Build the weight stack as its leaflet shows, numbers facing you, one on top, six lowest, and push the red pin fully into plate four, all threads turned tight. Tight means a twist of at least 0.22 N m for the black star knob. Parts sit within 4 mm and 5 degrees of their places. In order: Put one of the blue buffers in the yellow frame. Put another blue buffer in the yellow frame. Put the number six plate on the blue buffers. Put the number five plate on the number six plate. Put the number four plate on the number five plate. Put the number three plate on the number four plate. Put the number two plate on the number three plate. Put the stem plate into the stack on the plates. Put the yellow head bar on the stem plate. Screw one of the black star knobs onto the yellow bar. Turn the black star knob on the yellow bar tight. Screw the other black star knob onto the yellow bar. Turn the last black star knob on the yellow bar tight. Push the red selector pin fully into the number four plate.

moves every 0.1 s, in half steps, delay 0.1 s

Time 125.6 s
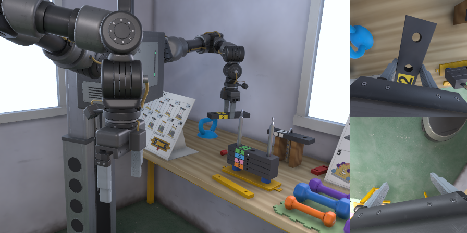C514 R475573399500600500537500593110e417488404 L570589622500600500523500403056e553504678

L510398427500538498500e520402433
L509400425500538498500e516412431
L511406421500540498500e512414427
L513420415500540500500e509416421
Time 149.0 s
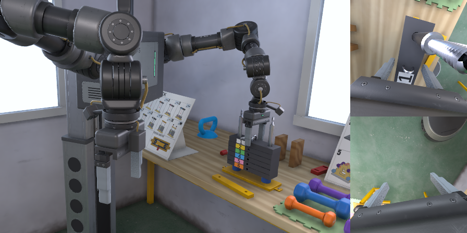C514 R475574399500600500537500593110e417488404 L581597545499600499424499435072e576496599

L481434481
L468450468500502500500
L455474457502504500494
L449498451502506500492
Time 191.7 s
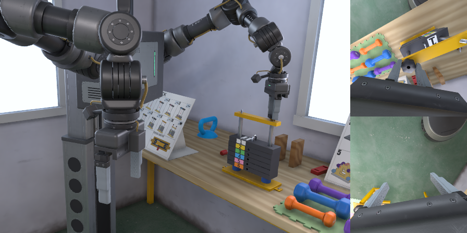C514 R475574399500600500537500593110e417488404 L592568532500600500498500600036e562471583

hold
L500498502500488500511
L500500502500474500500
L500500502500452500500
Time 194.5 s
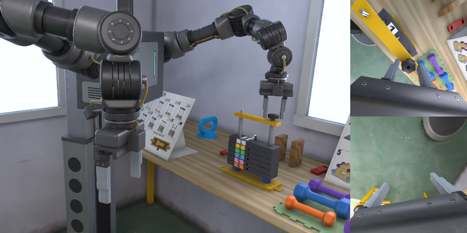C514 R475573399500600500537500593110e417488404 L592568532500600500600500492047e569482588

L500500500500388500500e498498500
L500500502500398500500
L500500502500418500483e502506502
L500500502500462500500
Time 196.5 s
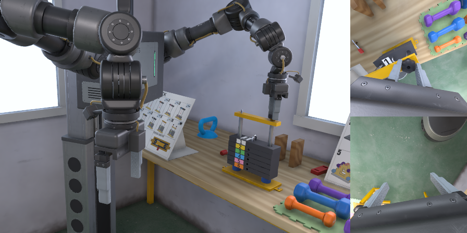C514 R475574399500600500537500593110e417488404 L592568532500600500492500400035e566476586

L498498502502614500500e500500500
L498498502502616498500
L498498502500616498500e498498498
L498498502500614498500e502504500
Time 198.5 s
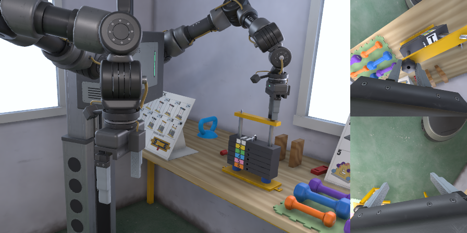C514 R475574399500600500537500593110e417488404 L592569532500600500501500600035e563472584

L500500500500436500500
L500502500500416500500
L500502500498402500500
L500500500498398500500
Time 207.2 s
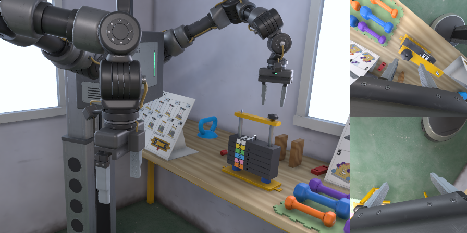C514 R475574399500600500537500593110e417488404 L591556537500600499410500543054e563469592

L494498570500430500500
L492500573500430500503
L493502575500432502500
L495502574500432502500
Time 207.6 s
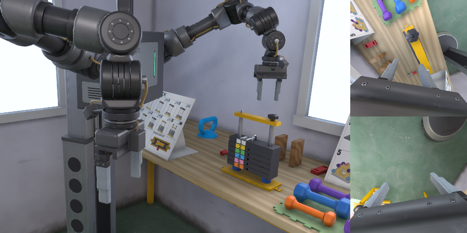C514 R475573399500600500537500593110e417488404 L590555551501600499400501494056e566470607

L494502572500432500500
L493502575502430500500e492494567
L493500575502430502500e484486563
L493500575500430502500e484494565
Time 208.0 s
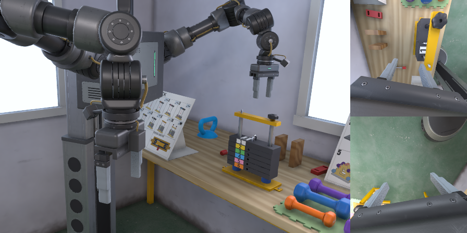C514 R475573399500600500537500593110e417488404 L590556567501600499415500447057e567471623

L493502575500430500500
L493502575502432500500
L494502572500432500500
L493502575500430500503e478504563
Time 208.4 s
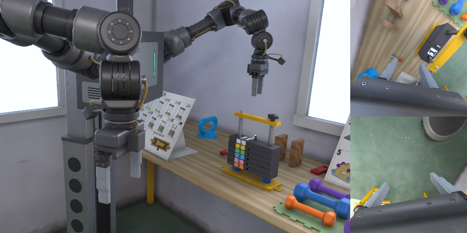C514 R475573399500600500537500593110e417488404 L588556582500600500452500413057e564472637

L493500575500430500500e472494560
L492500573502432500500e471498558
L492500573500432502500
L494502570500434502500
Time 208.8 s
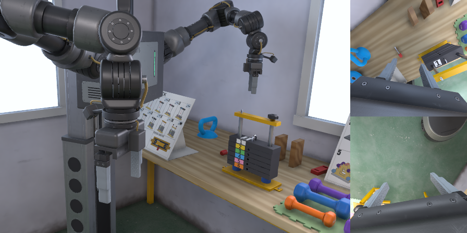C514 R475573399500600500537500593110e417488404 L587556598500600500500500400060e559472651

L494502564500442500500
L495502552502452500500
L496500538502464500500
L497500522502476500500
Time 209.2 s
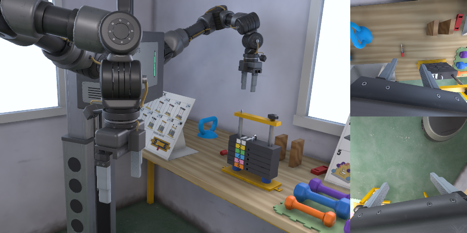C514 R475573399500600500537500593110e417488404 L586557611500600499542500409060e555477662

L499500510
L500500504500496500500
hold
hold
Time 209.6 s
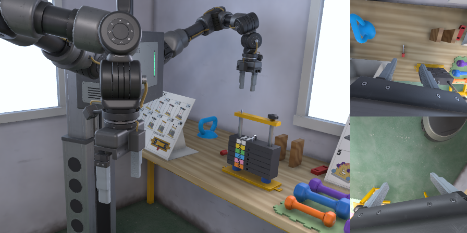C514 R475573399500600500537500593110e417488404 L586557614500600500552500414060e553478665

L500498500
hold
B499500502
B498500509
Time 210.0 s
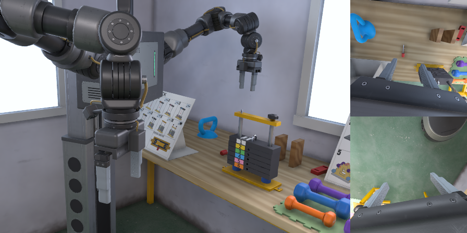C514 R475573399500600500537500593110e417488404 L586557614500600500552500415060e553478665

B495500519
B493500530
R500498504 L498500504 B490500540
B488499548
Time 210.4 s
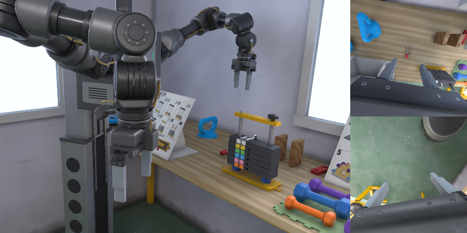C514 R483574402500600500531500595110e423488404 L580557624500600500557500418060e546478671

R502498502 L498500504 B486499556
B484499563
L498500502 B482499568
B481499573
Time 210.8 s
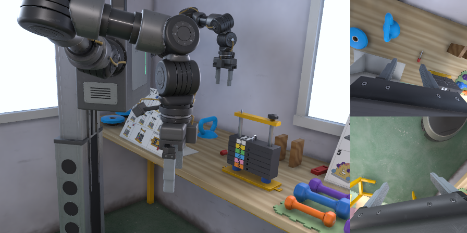C514 R504573413500600500514500599110e443487404 L561557649500600500571500429060e521478688

B480499578
R500500500 B479498582
B479498583
L497500501 B480498582
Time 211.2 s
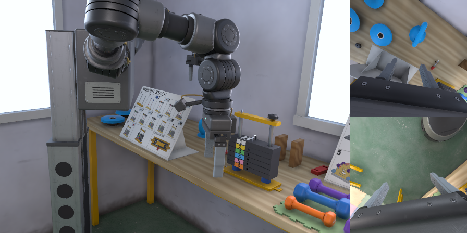C514 R528573433500600500491500600110e470487410 L528557676500600500585500448060e482478704

B480498580
B480498577
L501498498 B481498574
B482499568
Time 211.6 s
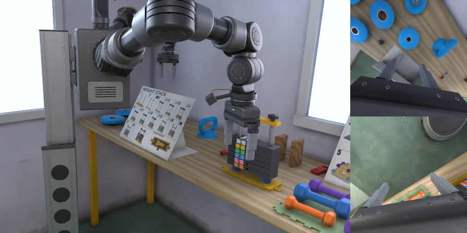C514 R547573459500600500467500594110e497487423 L490557695500600500595500469060e437478712

B483499562
L501500499 B486499555
B488499549
R501502499 B490499540
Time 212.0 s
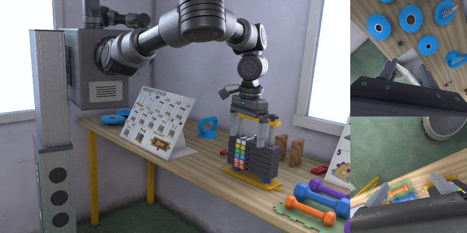C514 R557573481500600500451500587110e515487438 L458557702500600500599500487060e401478709

L503500500 B492499530
R500500497 B495499520
R500500497 L503500498 B497499510
R500502497 L504500499
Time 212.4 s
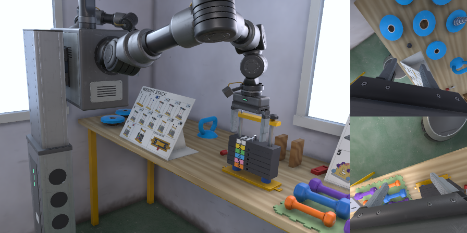C514 R560573491500600500444500583110e523487446 L443557704500600500600500495060e384478706

hold
hold
hold
L498502501 B500500500
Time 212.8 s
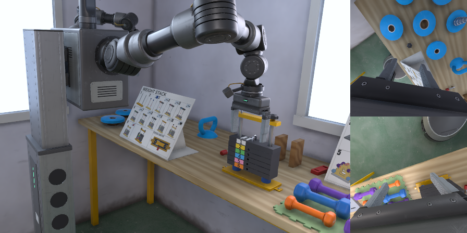C514 R560574491500600500444500583110e523488446 L444557704500600500600500495060e383478705

L500510500
L502524499500498500500
L502548499500496500500
L502572499500494500500
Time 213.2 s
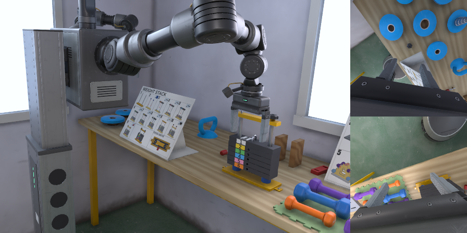C514 R560574491500600500444500583110e523488446 L444560704500600500600500496060e384479706

L502592499500492500500
L503604498500490500500e521546517
L503606498500490500500e522548516
L505604496502490499500e521560517
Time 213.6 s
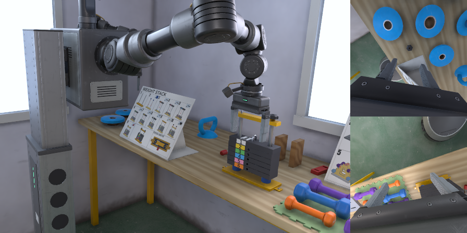C514 R560573491500600500444500583110e523488446 L444580703499600500600501502060e387488709

L505596496502492499500e516568518
L503586498499494498500e511568514
L502576499499494498500e506562511
L502566499500494500500
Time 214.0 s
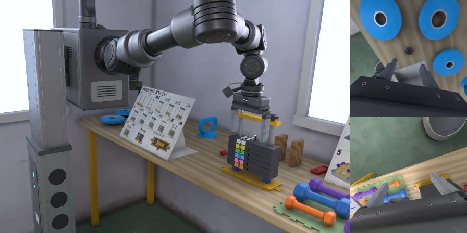C514 R560574491500600500444500583110e523488446 L445600703500600499600500508060e392501713

L502556499502494499500
L503548498502496499500
L500542497500496500500e502536503
L500534500e501538502
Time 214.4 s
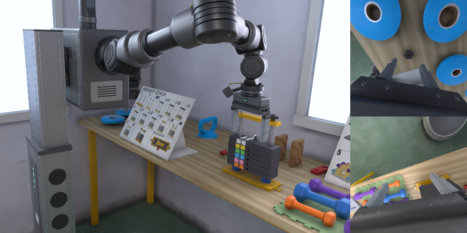C514 R560574491500600500444500583110e523488446 L446611703500600500599500511060e394510714

L498528501500498500500e503524500
L500522500502498499500
L500516497
L500512497500498500500
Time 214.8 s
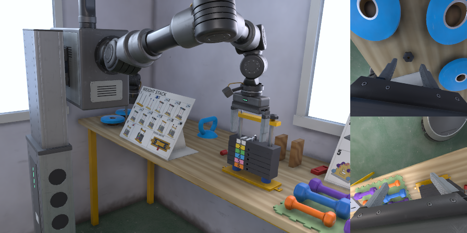C514 R560573491500600500444500583110e523488446 L446617703500600500599500513060e395515714

L502508499
L501506502
hold
hold
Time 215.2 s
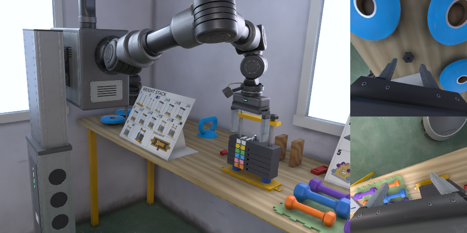C514 R560574491500600500444500583110e523488446 L446619702500600500599500514060e396517714

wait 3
L498506501
L497516500
L499532498500498500500
L499542498
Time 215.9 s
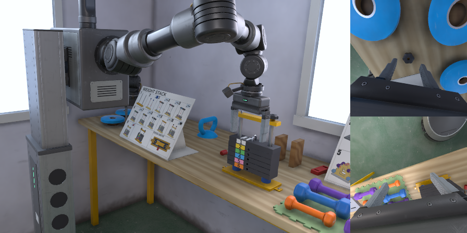C514 R560574491500600500444500583110e523488446 L446620702500600500599500514060e396518714

L500546500500498500500
L500544500
L500532500
L499520498499500498460
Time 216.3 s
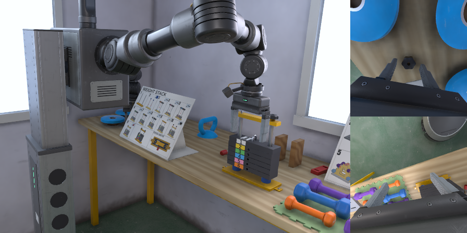C514 R560574491500600500444500583110e523488446 L446629702500600500599500515060e398523713

L500510500499500498460
L498504501500500500460
L500502500500500500460
L500500500500500500460
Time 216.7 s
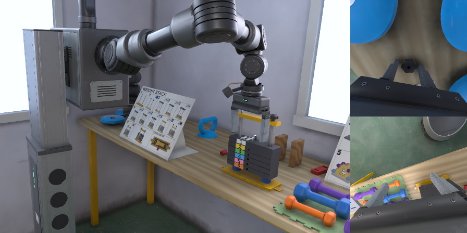C514 R560574491500600500444500583110e523488446 L446632702500600500599500515043e398525713

L500500500500500500490
L500498500500500500490
L500490500500500500490
L500478500
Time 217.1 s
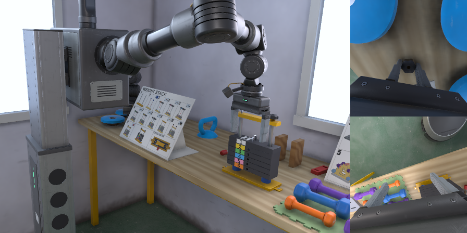C514 R560574491500600500444500583110e523488446 L446632702500600500599500515035e398525713

L500456500
L500436500
L500426500e485452504
L497428500
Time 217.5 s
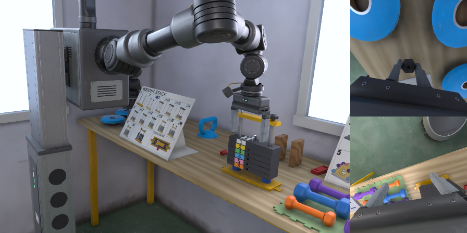C514 R560574491500600500444500583110e523488446 L446622702500600500599500515035e396520714

L498442501
L500458500
L500476500
L500488500
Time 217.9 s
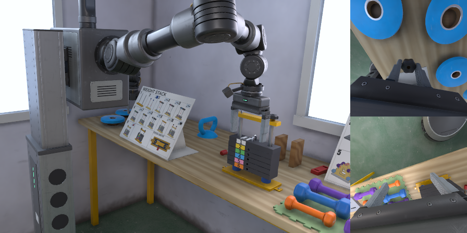C514 R560574491500600500444500583110e523488446 L445611702500600500599500515035e393513714

hold
hold
hold
L500490500
L500474500
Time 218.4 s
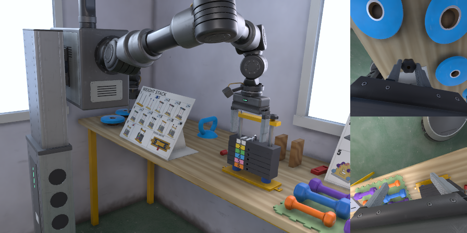C514 R560574491500600500444500583110e523488446 L445610702500600500599500515035e393512714

L500450500
L500428500
L500410500e490446493
L502400499500504500500e491430489
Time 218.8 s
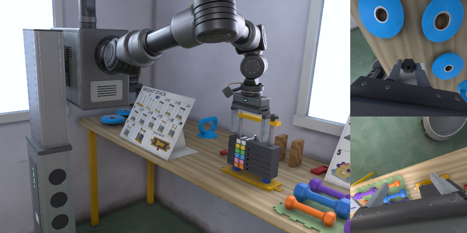C514 R560574491500600500444500583110e523488446 L446598703500600500599500515035e391508714

L506400498500510500500e495430486
L509408498500514500500e501434484
L510422497500520503500e508438484
L516430498498528501500e511446484
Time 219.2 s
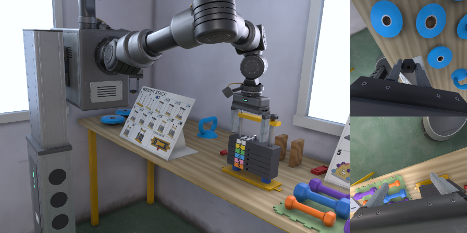C514 R560574491500600500444500583110e523488446 L447578702501600500600499508035e389494711

L520442497500536500500e518454484
L522452496500540500500e521452481
L526460495500548500500e527456482
L531468494500554500500e529468485
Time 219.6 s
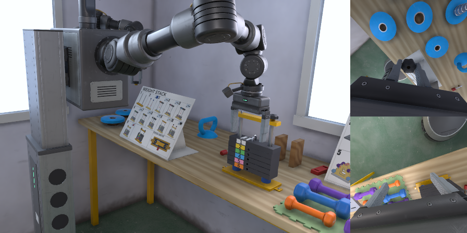C514 R560574491500600500444500583110e523488446 L451566701500600500598500481035e392483707

L536480495500560500500e533476487
L538488493500564500500
L538490493500566500500
L540490492499568498500
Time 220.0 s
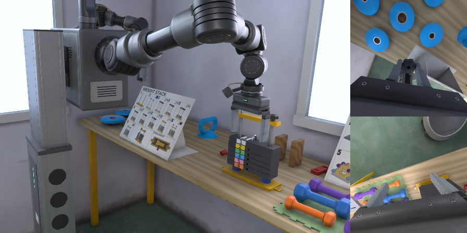C514 R560574491500600500444500583110e523488446 L458562700500600500580500440035e398477704

L540492492499568498500
L538492493502568499500
L538492493502568499500
L540492492500568500500
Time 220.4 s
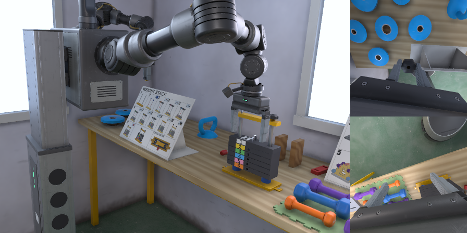C514 R560574491500600500444500583110e523488446 L467560698500600500543500410035e406475702

L540492492500568500500
L538490493500568500500
L538490493500568500500
L538490493500568500500
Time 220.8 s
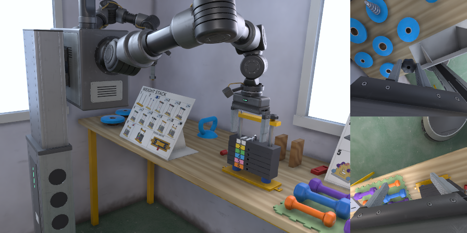C514 R560574491500600500444500583110e523488446 L475559697500600500494500400035e414472698

L540492492499568498500
L539492492499568498500
L537492492500568500500
L538490493502568499500e535496480
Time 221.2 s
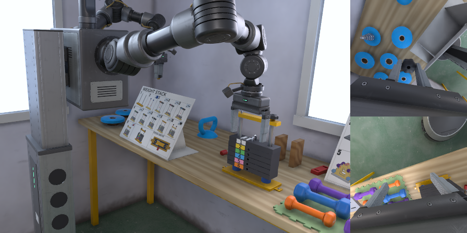C514 R560574491500600500444500583110e523488446 L483557695500600499447499415035e422470694

L538490493502568499500e535500483
L537494492500568500500e534496479
L534498494500568500500e534500482
L529502495500568500500e529508488
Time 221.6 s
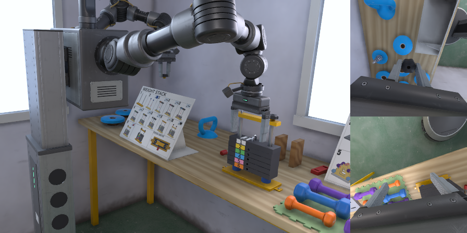C514 R560574491500600500444500583110e523488446 L491555693500600500413500451035e429469690

L526500495500558500500
L522498496500548500500
L518496497500536500500
L515496496500528500500
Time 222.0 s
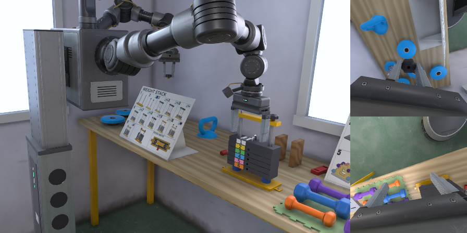C514 R560574491500600500444500583110e523488446 L496555692500600500401500488035e435470686

L512498499500520500500
L509498498500516500500
hold
hold
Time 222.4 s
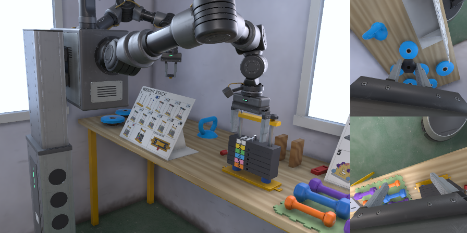C514 R560574491500600500444500583110e523488446 L499555691500600500400500503035e437469684

L500500500500500500500
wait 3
B500500498
B500500491
B500500480
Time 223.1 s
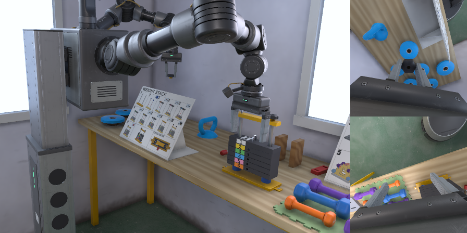C514 R560574491500600500444500583110e523488446 L499555691500600500400500503035e438469684

B500500469
R499502496 L502498496 B500500460
L502498496500502500500 B500500452
R499500496 B500500444
